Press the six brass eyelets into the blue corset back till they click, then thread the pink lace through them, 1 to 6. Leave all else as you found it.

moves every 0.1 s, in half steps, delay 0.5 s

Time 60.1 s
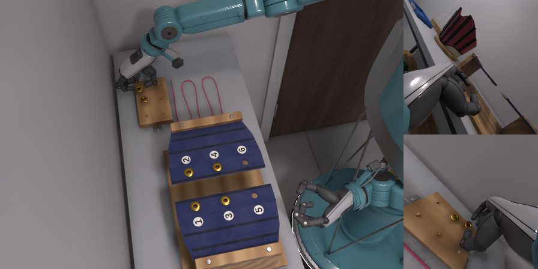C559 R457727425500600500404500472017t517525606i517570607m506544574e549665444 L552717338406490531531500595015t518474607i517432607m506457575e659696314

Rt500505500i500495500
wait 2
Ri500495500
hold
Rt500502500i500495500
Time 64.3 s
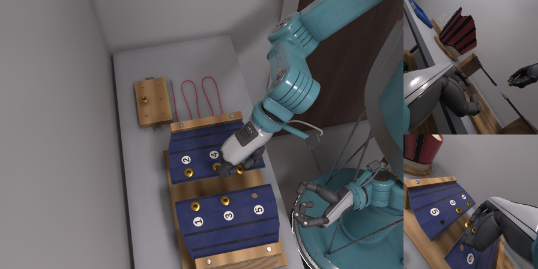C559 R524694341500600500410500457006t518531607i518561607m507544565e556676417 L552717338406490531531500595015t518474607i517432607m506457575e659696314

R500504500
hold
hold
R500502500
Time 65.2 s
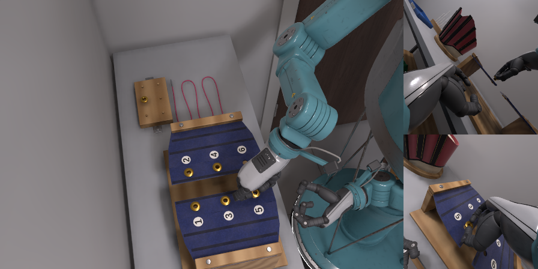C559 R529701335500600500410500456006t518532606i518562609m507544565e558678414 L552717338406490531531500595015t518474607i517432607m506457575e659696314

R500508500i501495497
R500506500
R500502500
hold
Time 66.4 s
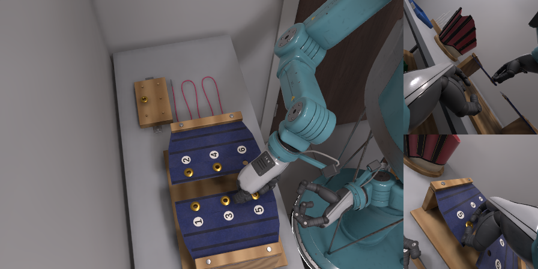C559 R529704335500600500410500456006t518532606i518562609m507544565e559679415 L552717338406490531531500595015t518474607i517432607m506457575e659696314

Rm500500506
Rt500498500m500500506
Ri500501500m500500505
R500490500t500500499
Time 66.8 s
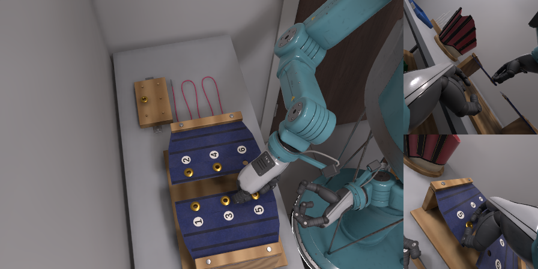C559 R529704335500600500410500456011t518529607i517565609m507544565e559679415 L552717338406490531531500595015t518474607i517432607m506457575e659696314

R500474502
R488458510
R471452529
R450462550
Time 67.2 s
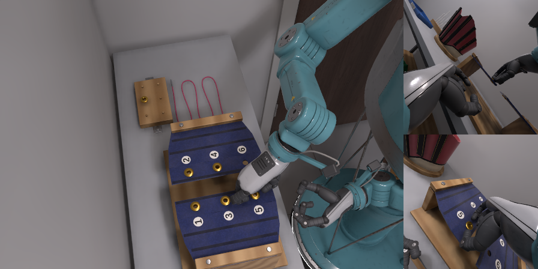C559 R529704335500600500410500456017t517524607i517570608m507543572e559679415 L552717338406490531531500595015t518474607i517432607m506457575e659696314

R432482568500498500500
R421494577500496500500
R419498581e483480573
R419500581500498500500
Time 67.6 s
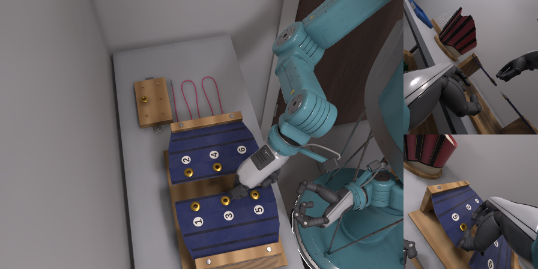C559 R528698336500600500410500456017t517524606i517570608m507543574e558678414 L552717338406489531531500595015t518474607i517432607m506457575e659696314

R419500581500498500500
R421502579500498500500
R421502581500498500500
R421504583500498500500
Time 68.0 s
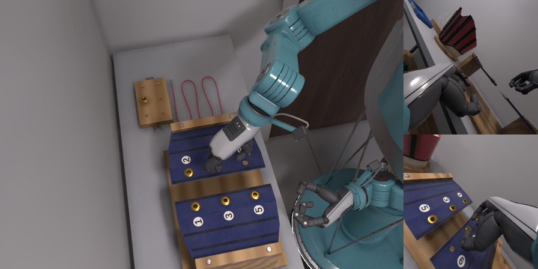C559 R512694352500600500411500454017t517524606i517570608m507543574e553673429 L552717338406490531531500595015t518474607i517432607m506457575e659696314

R425510585500498500500
R431518586500496502500
R439526590
R447536594500498500500
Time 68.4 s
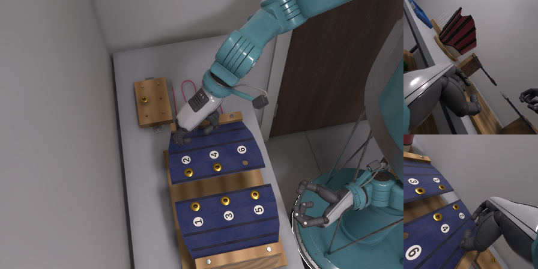C559 R495694369500600500412500452017t517524606i517570608m507543574e551669441 L552717338406490531531500595015t518474607i517432607m506457575e659696314

R457544596500498500500
R465550593
R473556587500498500500
R481552575
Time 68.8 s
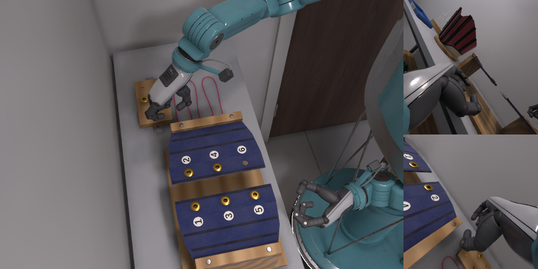C559 R482697385500600500413500450017t517524606i517570608m507543574e551666447 L552717338406490531531500595015t518474607i517432607m506457575e659696314

R488542560500498500500
R493526540
R497512520
R498504504
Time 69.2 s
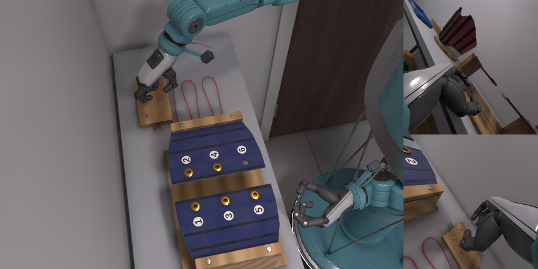C559 R473708406501600500414500449017t517524606i517570608m507543574e554665456 L552717338406490531531500595015t518474607i517432607m506457575e659696314

hold
hold
R480516499
R460532499
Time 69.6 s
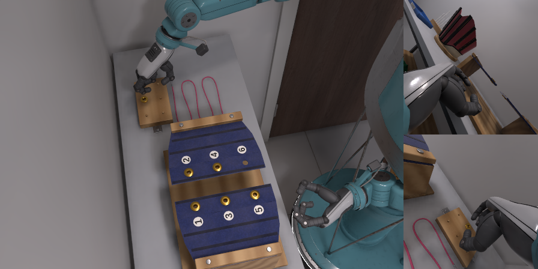C559 R471714416501600500414500448017t517524606i517570608m507543574e556665459 L552717338406490531531500595015t518474607i517432607m506457575e659696314

R454544500
R462544499
R476538499
R486530500
R494524500
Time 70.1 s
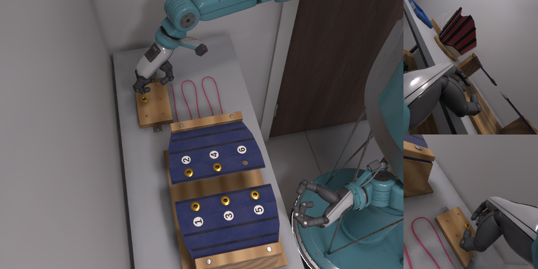C559 R470715416500600500414500448017t517524606i517570608m507543574e555665457 L552717338406489531531500595015t518474607i517432607m506457575e659696314

R498518500
R500510500
hold
hold
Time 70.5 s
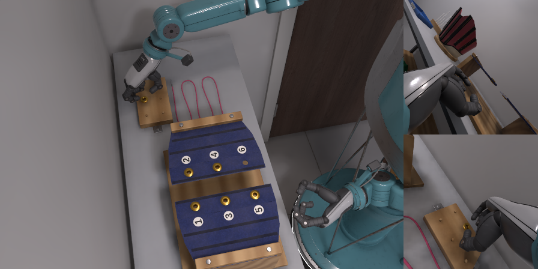C559 R462724416501600500414501448017t517524606i517570608m507543574e549664446 L552717338406490531531500595015t518474607i517432607m506457575e659696314

Rt500503500i500497500
Rt501505500i501495500
Ri501495500
Ri500495500
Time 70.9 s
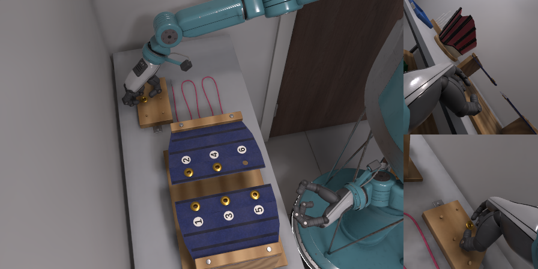C559 R461728416501600500414500448017t517524606i517570608m507543574e549665444 L552717338406490531531500595015t518474607i517432607m506457575e659696314

Ri500495500
Rt500501500i501495500
Rt500502500i501495500
Rt500504500i500501500
R500502500t500500499i500499499
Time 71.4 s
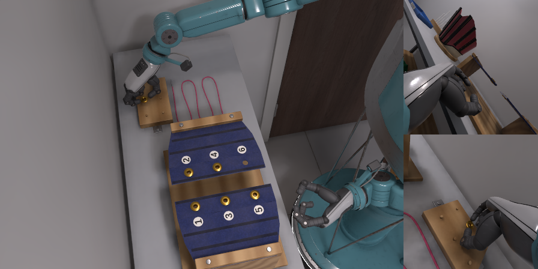C559 R461728416501600500414500448010t518529606i518565608m507543574e549665444 L552717338406490531531500595015t518474607i517432607m506457575e659696314

Rt500502499i500496498m500500499
R500500500t500502499i501494498m500500497
R500490500
R500478500i501496498m500500497
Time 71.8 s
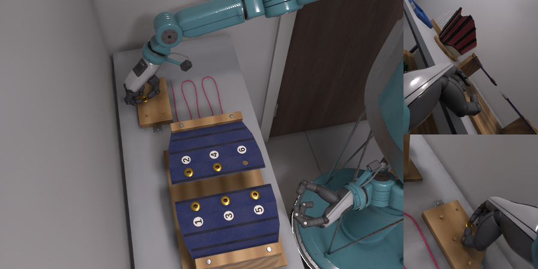C559 R461727416500600500414500448007t518530607i518561609m507543574e549665444 L552717338406490531531500595015t518474607i517432607m506457575e659696314

R500462500500502502500t500503498m500500497
R500446500m500500497
R500426500500504500500
R502408496500506498500m500500497e495472532
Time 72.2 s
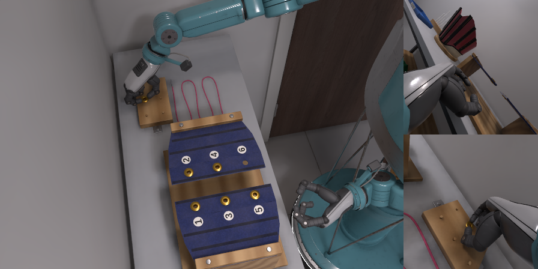C559 R461727416501600500414500448006t518531607i518560608m507543572e549665445 L552717338406490531531500595015t518474607i517432607m506457575e659696314

R514400488500506500500
R529404475500506500500
R548424454500506498500m500501498
R564448438500506498500
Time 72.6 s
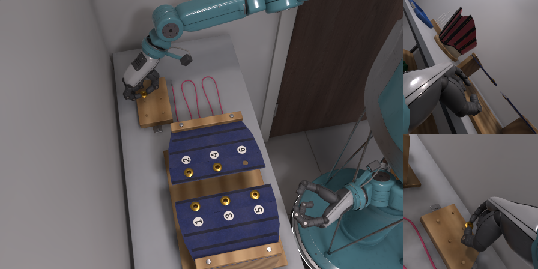C559 R461718416500600500414500449006t518531607i518560608m507543568e550663450 L552717338406490531531500595015t518474607i517432607m506457575e659696314

R575476427500506498500
R579492425500506500500
R581498423498506500500
R581500423498506498500
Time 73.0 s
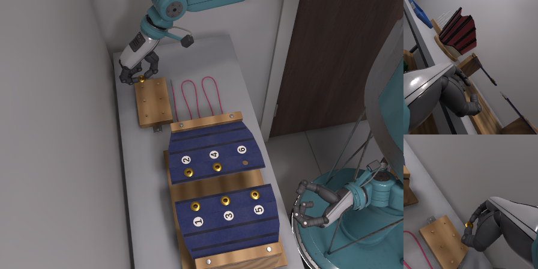C559 R465698412499600500412500453006t518531607i518560608m507543566e550659456 L552717338406489531531500595015t518474607i517432607m506457575e659696314

R581500423500504498500
R581500423500504498500
R581500421500506498500
R581500423500506500500
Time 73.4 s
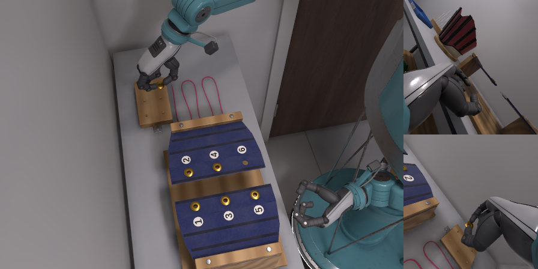C559 R481694397499600500410500457006t518531607i518560608m507544564e553664456 L552717338406490531531500595015t518474607i517432607m506457575e659696314

R581500423500504500500
R581500423500504500500e500520440
R577504425500506498500t500503497i500497499
R570510432500506498500
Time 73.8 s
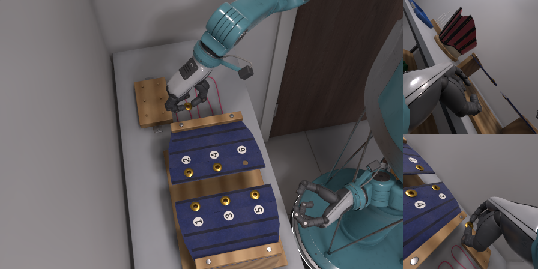C559 R498693381500600500408500461006t518531607i518560608m507544564e554669450 L552717338406490531531500595015t518474607i517432607m506457575e659696314

R556520448
R539528465
R519530481
R508528494
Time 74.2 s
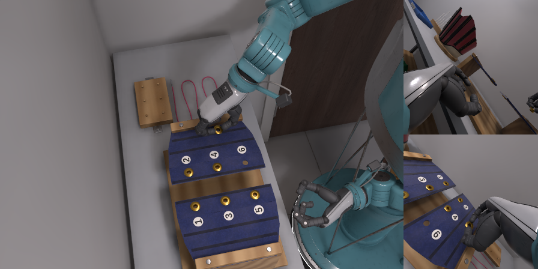C559 R513693367500600500407500464006t518531607i518560608m507544564e555673441 L552717338406490531531500595015t518474607i517432607m506457575e659696314

R502518500500500500500
hold
hold
hold
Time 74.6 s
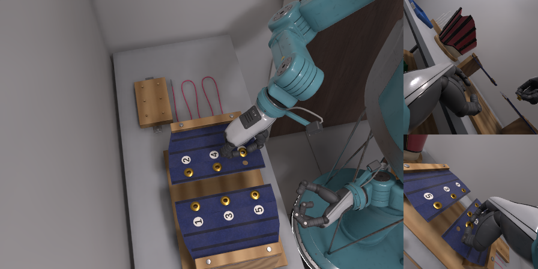C559 R525698355500600500406500467006t518532607i518561608m507544564e558678430 L552717338406490531531500595015t518474607i517432607m506457575e659696314

R500502498
R502506496
R502508496
R500510500
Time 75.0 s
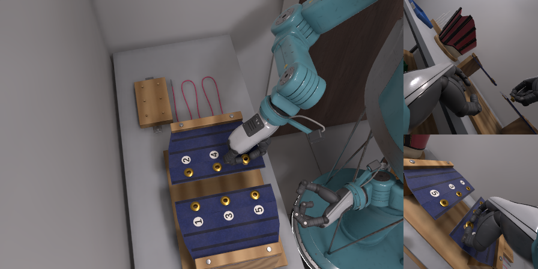C559 R526701355500600500406500467006t518532607i518561608m507544564e559679431 L552717338406490531531500595015t518474607i517432607m506457575e659696314

R500510500
R500510500
R500508500
R500506500
hold
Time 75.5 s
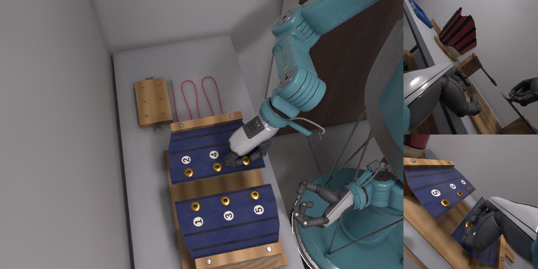C559 R526702354500600500406500467006t518532607i518561608m507544564e559679430 L552717338406490531531500595015t518474607i517432607m506457575e659696314

hold
Rt500501499i500497499
Ri500499500
Rt500499500i500501500
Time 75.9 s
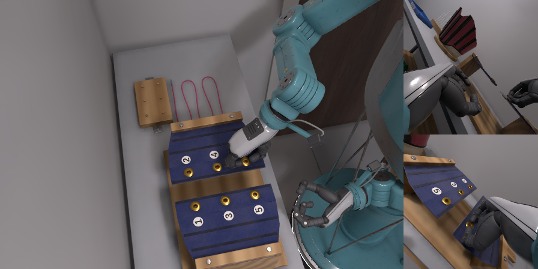C559 R526704354500600500406500467006t518532606i518561608m507544564e560680431 L552717338406490531531500595015t518474607i517432607m506457575e659696314

Rt500498500
Rt500497501i500502500
Rt500497501i500503500
Rt499494501i499506500m500500502
Ri499507499m500499505
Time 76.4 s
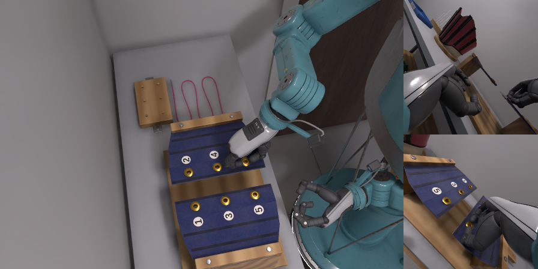C559 R526704354500600500406500467006t518532606i518562609m507544564e560680431 L552717338406490531531500595015t518474607i517432607m506457575e659696314

Rt499497499m500499507
Rt500499499m500500506
R500498500i500499500m500500505
R500486500i500499500
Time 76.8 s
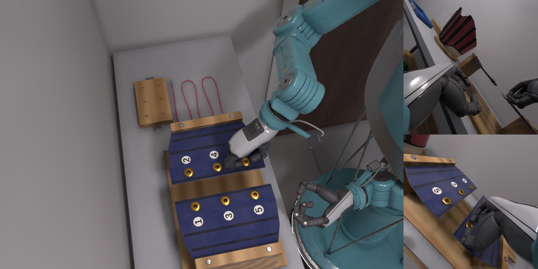C559 R526704354500600500406500467011t518528607i518564608m507544564e560680431 L552717338406490531531500595015t518474607i517432607m506457575e659696314

R496472500
R484460499
R468456497
R448462496500498500500e468470491
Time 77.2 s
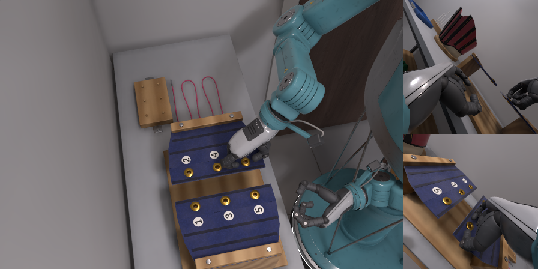C559 R526704354500600500406500467018t517524606i517570607m507544572e560680431 L552717338406490531531500595015t518474607i517432607m506457575e659696314

R436472496500496500500
R440480498500496500500
R454486498500496500500
R474492499
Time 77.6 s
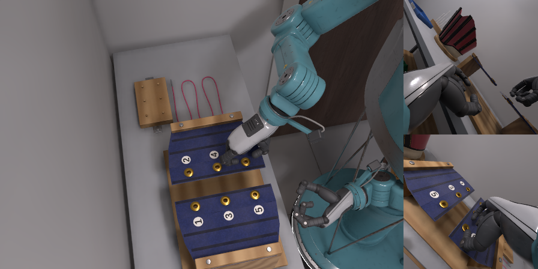C559 R525699354500600500406500467017t517524606i517569607m507543574e558678430 L552717338406490531531500595015t518474607i517432607m506457575e659696314

R490496498
hold
hold
hold
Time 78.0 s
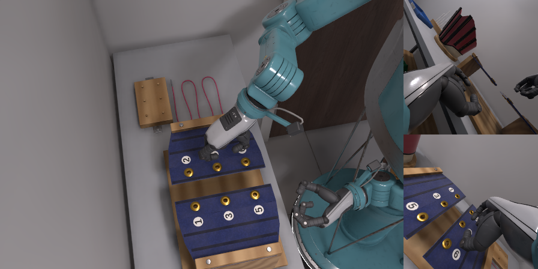C559 R513693353501600500406501465017t517524606i517569607m507543574e552673428 L552717338406490531531500595015t518474607i517432607m506457575e659696314

Rt504502501i500503502m499500501
Rt525515503i499521508m499502518
Rt544534496i502548505m497528545
Rt544551482i504562491m497580544
Rt522558469i508546485m499599513
Rt495550470i508522487m501580481
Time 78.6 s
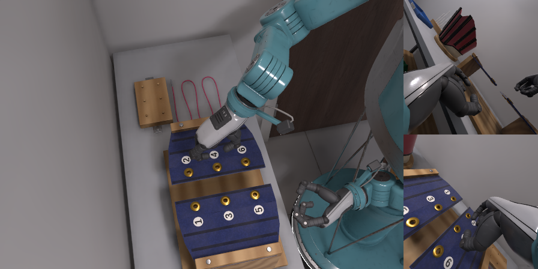C559 R510692353501600500407500464017t517524606i517570608m507543574e551671427 L552717338406490531531500595015t518474607i517432607m506457575e659696314

Rt487530480i506509492
Rt494510491i502501500m501511490
Rt497494505i495479517m500483512
Rt494479513i491446529m499428519
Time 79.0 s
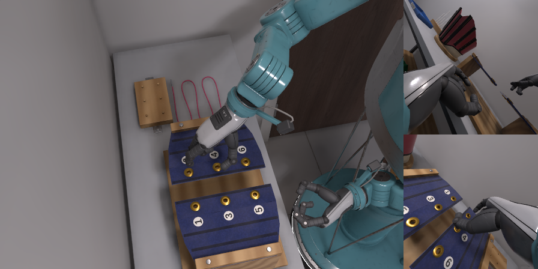C559 R510692353501600500407501464032t567564599i519627610m503595627e551671427 L552717338406490531531500595015t518474607i517432607m506457575e659696314

Rt483465514i492420521m501399486
Rt471457503i497435508m502420456
Rt472463494i500463498m503465455
Rt480477495m501493478
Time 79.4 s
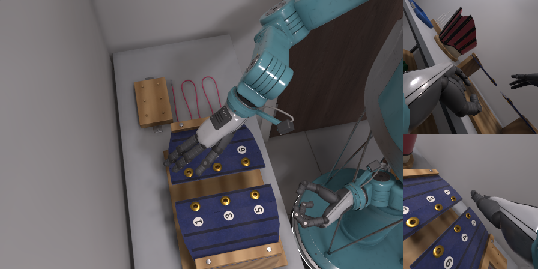C559 R510692353501600500407500464028t560602573i525640601m504651604e551671427 L552717338406490531531500595015t518474607i517432607m506457575e659696314

Rt491489497m500499493
Rt496495499i500498499
R500508496500498500500t497497498i501496499
R502524488500494500500i501496499
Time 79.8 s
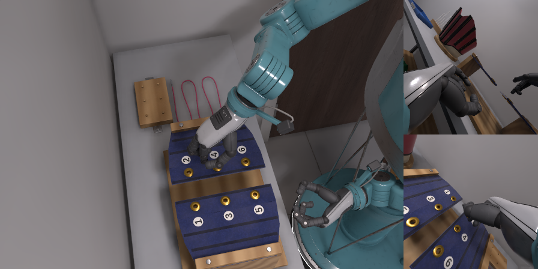C559 R510692353501600500407500464000t537563586i516559628m505546588e551671427 L552717338406490531531500595015t518474607i517432607m506457575e659696314

R502534486500494500500i501496499
R502532492
R500526496i500499500
R500524500
